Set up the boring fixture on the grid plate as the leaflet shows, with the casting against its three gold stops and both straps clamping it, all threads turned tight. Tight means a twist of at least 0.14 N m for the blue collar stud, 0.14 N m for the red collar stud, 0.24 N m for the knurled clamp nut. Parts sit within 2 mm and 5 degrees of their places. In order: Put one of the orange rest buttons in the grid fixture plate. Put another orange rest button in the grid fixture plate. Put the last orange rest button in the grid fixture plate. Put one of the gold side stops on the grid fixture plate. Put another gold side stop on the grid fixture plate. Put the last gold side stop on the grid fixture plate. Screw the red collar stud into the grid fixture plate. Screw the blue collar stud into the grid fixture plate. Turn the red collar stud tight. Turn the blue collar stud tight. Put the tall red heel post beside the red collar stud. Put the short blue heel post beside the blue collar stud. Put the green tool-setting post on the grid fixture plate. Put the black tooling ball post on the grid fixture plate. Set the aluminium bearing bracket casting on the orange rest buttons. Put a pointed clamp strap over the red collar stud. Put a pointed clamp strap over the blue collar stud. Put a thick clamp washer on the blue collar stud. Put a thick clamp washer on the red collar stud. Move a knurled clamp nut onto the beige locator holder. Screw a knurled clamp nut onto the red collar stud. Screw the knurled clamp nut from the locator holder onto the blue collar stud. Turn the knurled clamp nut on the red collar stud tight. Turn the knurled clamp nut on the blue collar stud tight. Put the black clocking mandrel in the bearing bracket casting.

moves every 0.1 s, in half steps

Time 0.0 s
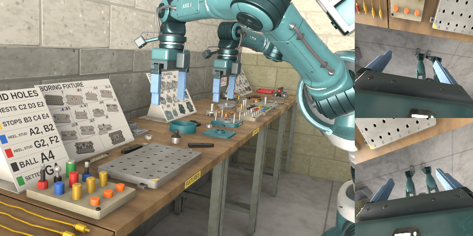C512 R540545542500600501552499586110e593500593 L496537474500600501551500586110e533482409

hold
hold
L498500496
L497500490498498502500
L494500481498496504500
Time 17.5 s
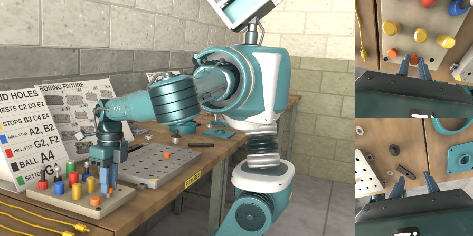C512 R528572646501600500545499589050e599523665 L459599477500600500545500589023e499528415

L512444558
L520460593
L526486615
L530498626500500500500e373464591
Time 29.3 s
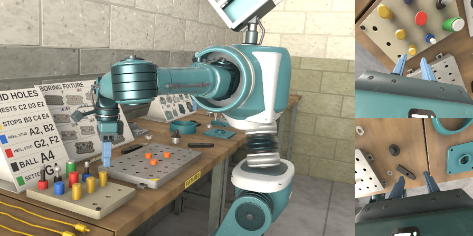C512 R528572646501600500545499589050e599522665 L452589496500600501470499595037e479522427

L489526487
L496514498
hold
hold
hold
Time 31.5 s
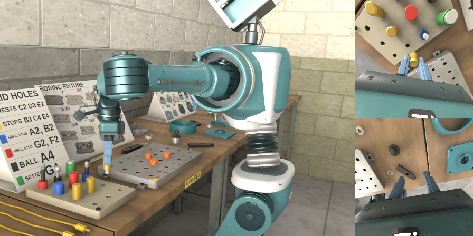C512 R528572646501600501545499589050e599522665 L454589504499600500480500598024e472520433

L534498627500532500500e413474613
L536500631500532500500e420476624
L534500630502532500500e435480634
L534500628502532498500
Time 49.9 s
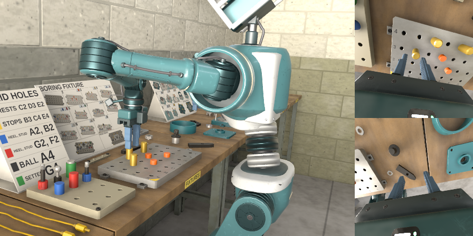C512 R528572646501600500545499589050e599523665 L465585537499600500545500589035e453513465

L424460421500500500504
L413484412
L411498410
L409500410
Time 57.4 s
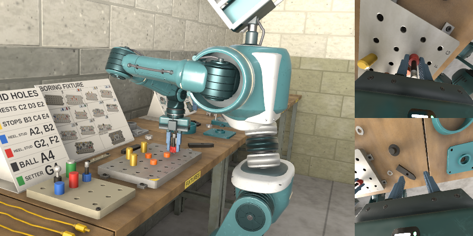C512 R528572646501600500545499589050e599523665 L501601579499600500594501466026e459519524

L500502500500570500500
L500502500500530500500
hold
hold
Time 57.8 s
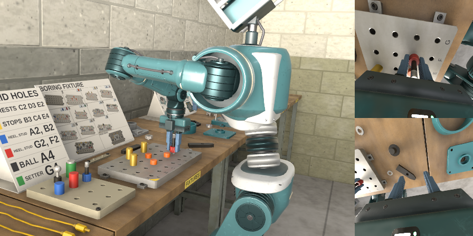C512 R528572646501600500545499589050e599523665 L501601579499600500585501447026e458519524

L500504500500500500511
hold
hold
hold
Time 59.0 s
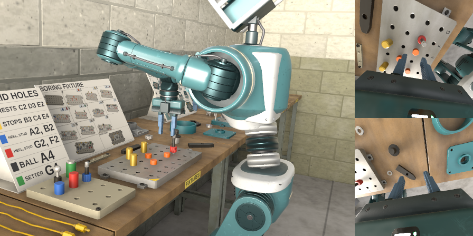C512 R528572646501600500545499589050e599523665 L492583568499600500596501473037e455507510

L413498392500426500500e475492358
L411502392498424500500e488496356
L411502392498424500500e502500355
L411502392498424500500e514506355
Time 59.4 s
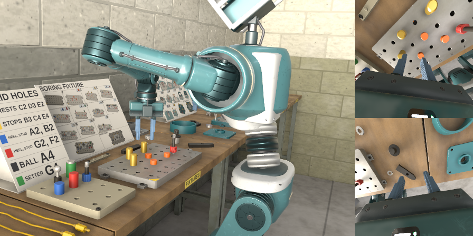C512 R528572646501600500545499589050e599523665 L474583545499600500596501527037e452506480

L413500392500426500500e529510366
L411500394498426500500e536516371
L411500392498424500500e545522382
L411502392498424500500e552518393
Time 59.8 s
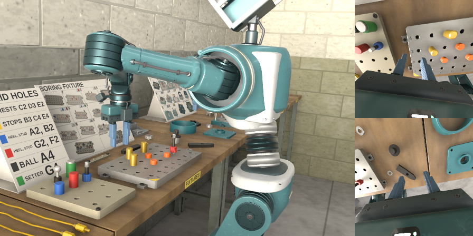C512 R528572646501600500545499589050e599522665 L456583523500600500568500573037e459510453

L413502394498426502500
L417502398498430502500
L424504407498436502500
L448518440500456500500
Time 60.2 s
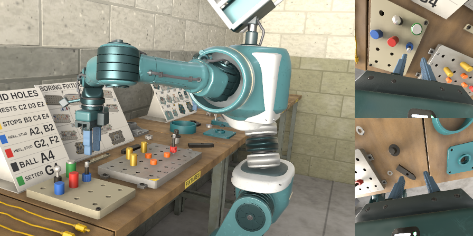C512 R528572646501600500545499589050e599523665 L439583503499600500526500596037e469515437

L477528473500476500500
L494524495498490502500
hold
hold
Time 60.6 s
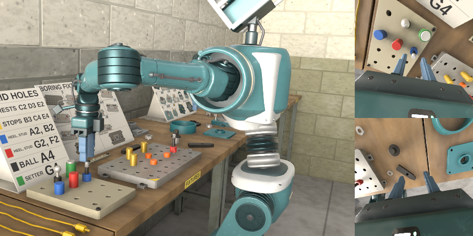C512 R528572646501600500545499589050e599523665 L438587502499600500519500598037e470516436

hold
hold
R499490494500494500500 L500510500
R494480481500486500500 L500522500
R481484450500470500500 L500542498
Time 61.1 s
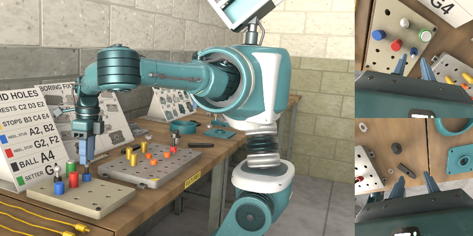C512 R527569644501600501539499592050e598522665 L438590502499600500520500598037e470517436

R469494416500456500488 L500554500e491506509
R459500393500446500500 L500556500
R456498385500442500500 L498544500
R455500380498440500500e371482500 L500534498
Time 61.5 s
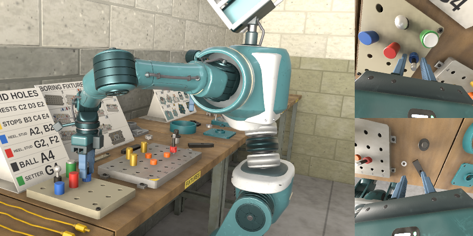C512 R518569622501600501500499600038e580521668 L438601502499600500520501598037e467519438

R455500378498438500500e361484487 L500522500500500500483e498516500
R455500378498438500500e356488472 L500512500
R457502379498438500500e356496456 L500502500
R455504380500438500500e359496442 L500486500
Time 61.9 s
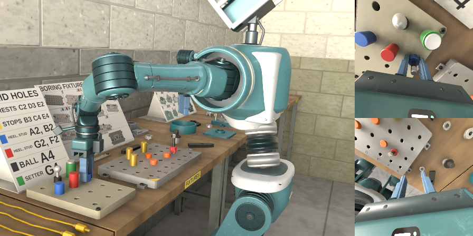C512 R509569597501600501456499590038e550519662 L438603502499600499520501598026e467521438

R456512385500440500500e371502432 L502468502502496500500
R466540410498444500500e406516439 L515444512502480500492
R477566437498450502500 L533430528500462500500
R489564471498466502500 L563446551498452500500
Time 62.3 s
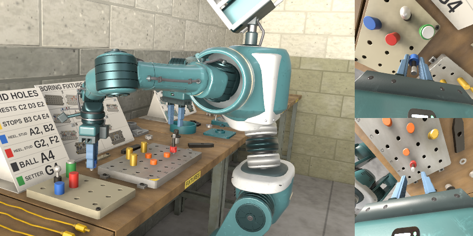C512 R503577580501600501428500569038e528522650 L441593504499600500506500600025e469519437

R495546491498482502500 L585474568500448500500e474480533
R498524502 L596494575500446500500e462482550
L598498577502444498500e457484566
R500502500500500500500 L600500579502444498500e453488579
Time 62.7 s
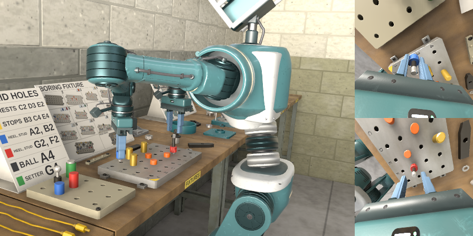C512 R502583579500600501423500563038e527525649 L460590519499600499468500595025e462516447

R500500500 L596502577502446498500e454492590
L585518568500448500500e457504596
L567532554500454500500e466512589
L541538531502468498500
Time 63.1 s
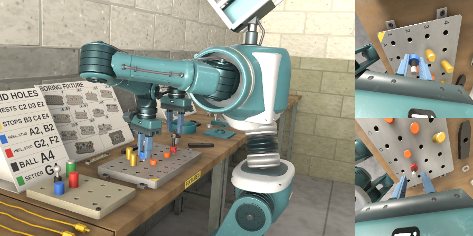C512 R502583579500600501423500563038e527525649 L478594534499600499434500576025e453516466

L515532512502484498500
L502520500
L498508500500498500500
hold
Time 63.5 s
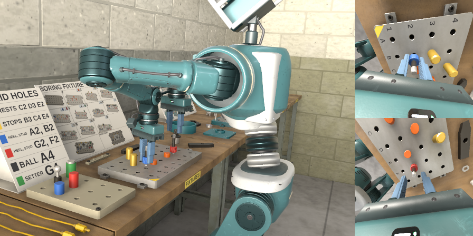C512 R502583579500600501423500563038e527525649 L479598534499600500431500572025e452519469

hold
hold
R500512500 L500506500
R502528502 L500512500
R500548502 L500516500
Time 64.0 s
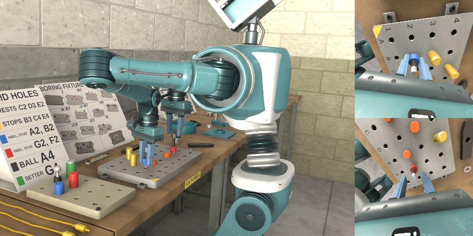C512 R502587579501600501423500563038e527526649 L479600534499600500431499572025e452519469

R500562500 L500512502
R500564500 L500508500
R500558500
R500542500
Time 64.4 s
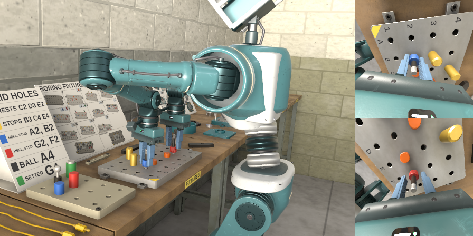C512 R502599579501600501423500563038e528533649 L479601534499600500431500573025e452520469

R500526500
R500512500
hold
hold
R500500500500500500481
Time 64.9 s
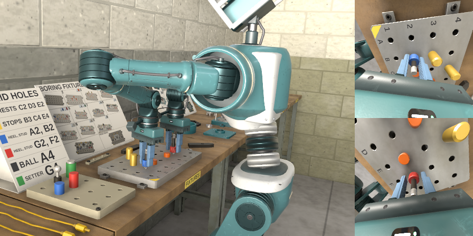C512 R502602579500600501423500563038e528535648 L479601534499600500431500573025e452520469

hold
hold
hold
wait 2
R500500500500502500492
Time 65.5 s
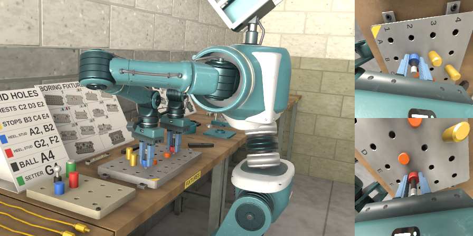C512 R502602579500600501423500563025e528536648 L479601534499600500431500573025e452520469

hold
hold
hold
hold
R500500500500546500500 L500504500500546500500
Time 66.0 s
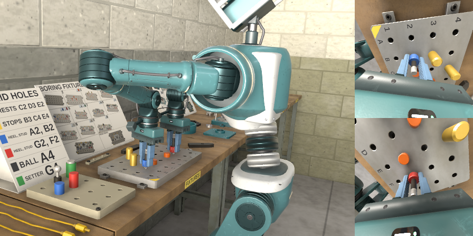C512 R502602579500600501425500566025e528536648 L479601534499600500433500574025e452520469

R500500500500592500500 L500504500500592500500e499488508
R500500500500614500500 L500504500500614500500
R500500500500616500500 L500504500500618500500
R498500500500616500500 L498504500500618500500e499484508
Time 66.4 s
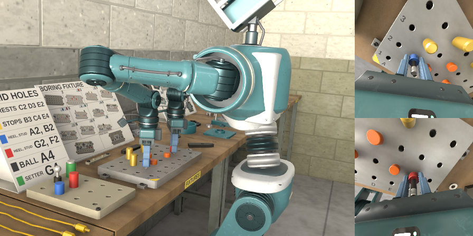C512 R502602579500600501495499600025e529540649 L479601534499600500507500600025e451518470

R498500500500616500500 L498504500500618500500
R498500500500618500500 L498504500500618500500
R500500500500618500500 L498504502500618500500e499486508
R500500500500616500500 L500504502500618500500
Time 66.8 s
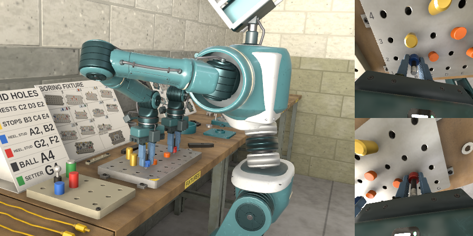C512 R502602579500600501571500570025e531545648 L479601534499600500578501562025e451515472

R500500500500616500500 L500504502500618500500
R500500500500618500500 L500504502500618500500e499484510
R500500502500616500500 L500504502500618500500
R500500502500618500500 L500504502500620500500
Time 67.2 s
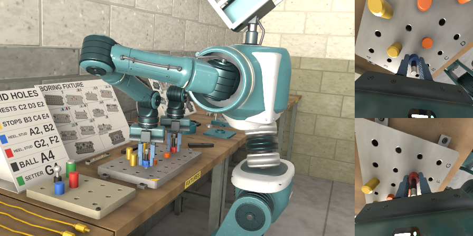C512 R502602579500600501600500494025e532550647 L479601534499600500598501483025e452511474

R500500502500616500500 L500504502500618500500
R500500502500616500500 L500504502500616500500e498508496
R500500502500616500500 L500504502500618500500
R500500502500616500500 L500504502500618500500
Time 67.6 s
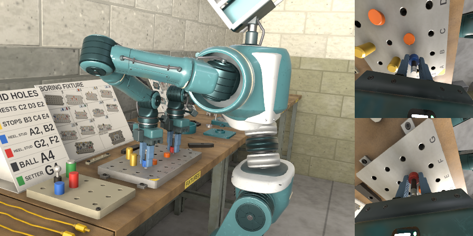C512 R502602579500600501563501423025e534556646 L479601534499600500554500416025e452512474

R500500500500618500500e502508496 L500504502500618500500
R500500500500618500500 L500504502500618500500e498506498
R500500500500618500500e496492502 L500504502500618500500
R500500500500616500500 L500504502500616500500
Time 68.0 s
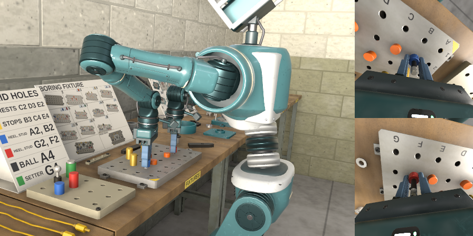C512 R502602579500600501494501400025e535558645 L479601534499600500483499401025e452511474

R500500500500616500500e498498500 L502504502500618498500
R500500500500618500500e498500500 L502504502500620498500e498508498
R500500500500616500500e498492504 L500504502500618500500
R500500500500616500500e500498500 L500504502500616500500
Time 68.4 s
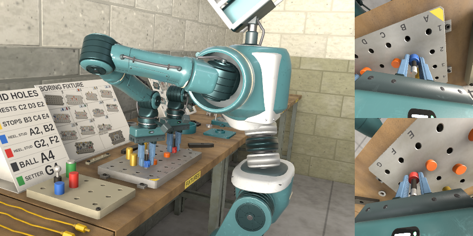C512 R502602579500600501416501445025e535557646 L479601534499600500411499455025e452511474

R500500500500602500510 L500504500500604500510e500496504
R500498500500528500509 L500504500500526500509
R500500500500446500500 L500502500500440500500
R500500500500402500500 L500500500500392500500
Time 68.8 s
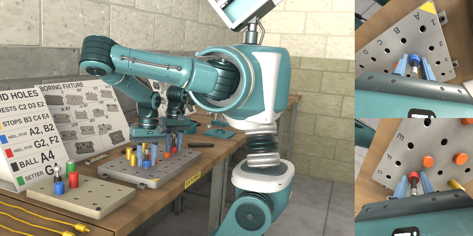C512 R502602579500600501415501448034e534557646 L479601534499600500410499456034e451512474

R500500500500394500500 L500500500500384500500e499512490
R500500500500394500500 L500500500500384500500
R500500500500394500500 L500498500500384500500
R500500500500392500500 L500500500500384500500e501516494
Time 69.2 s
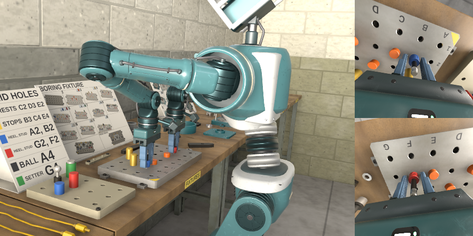C512 R502602579500600501475501403034e533552647 L479601534499600500473500404034e451515472

R500500500500392498500 L500500500500382500500
R500500500500394500500 L500500500500384500500
R500500500500392500500e491470505 L500500500500382500500e501512494
R500500500500394500500 L500500500500384500500
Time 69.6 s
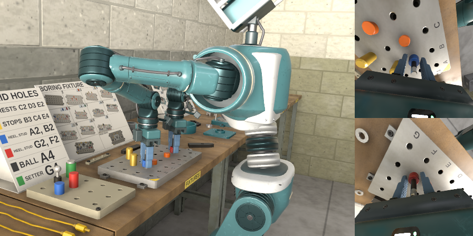C512 R502602579500600501549501413034e531546648 L479601534499600500553500415034e451518471

R500498500500394500500 L500500502500384500500
R500500500500392500500 L500500500500384500500
R500500500500392498500 L498500500500382500500e501510494
R500500500500394498500 L500500500500384500500
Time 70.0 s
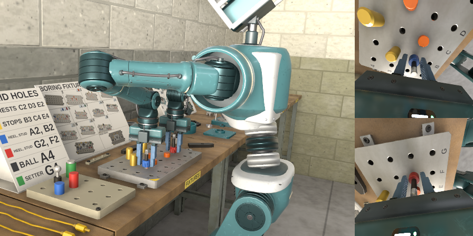C512 R502602579500600501596500471034e529541648 L479601534499600500599501483034e452521469

R500500500500394500500 L500500500500384500500
R500500500498394500500 L500502500500384500500
R500500500500392500500 L500500500500382500500e500510496
R500500500500392500500 L500500500500382500500
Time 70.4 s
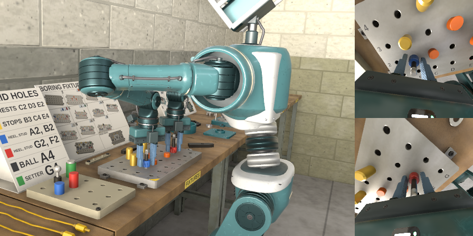C512 R502602579500600501589500546034e528537648 L479601534499600500579501561034e452524468

R500500500500392498500 L500498500500384500500
R500500500500394498500 L500500500500384500500
R500500500500394500500 L500500498500384500500e503516494
R500500500500394500500e494476499 L500500500500384500500
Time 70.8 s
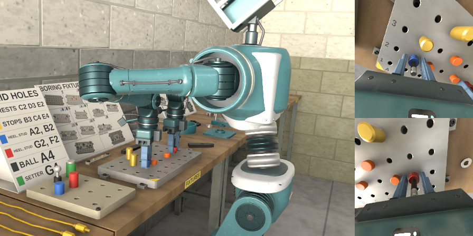C512 R502602579500600501532499595034e527534648 L479601534499600500508500600034e452528467

R500500500500392500500 L500500500500382500500
R500500500500394500500 L500500500500384500500
R500500500500400498500 L500502500500390500500e501512492
R500498500500436500500 L500500500500430500500
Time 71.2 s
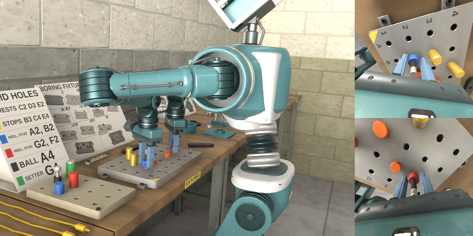C512 R502602579500600501462499592034e526529648 L479601534499600500434500576034e453531466

R500500500500474500500
L502500500500496500500
R500500500500500500485 L500500500500500500485
L500500500
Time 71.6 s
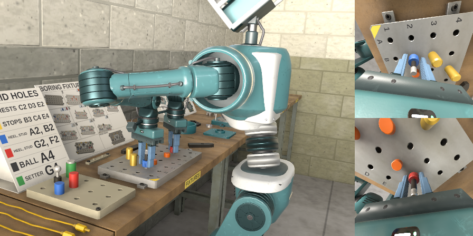C512 R502602579500600501457499590026e526529648 L479601534499600500431500572029e453531466

hold
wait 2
R500500500500502500492 L500500502502500500492
hold
hold
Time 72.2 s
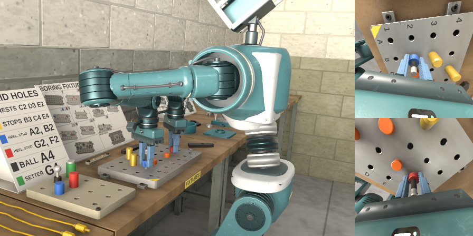C512 R502602579500600501458499591025e526529648 L479601534500600500431500572026e453531466

R500500500500542500500 L500500502500546500500
R500500500500584500500 L500500502500594500500
R500500500500606500500 L500500502500616500500e496482504
R500500500500606500500 L500500502500618500500
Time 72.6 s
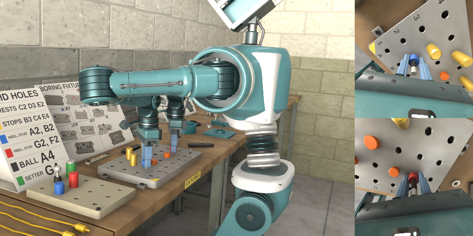C512 R502602579500600501505499600025e526531648 L479601534499600499476500597026e452529466

R500500500500606500500 L500500502500618500500
R500500500500606500500 L500500502500618500500e497484508
R500500500500608500500 L500500502500618500500
R500500500500608500500 L500500502500616500500
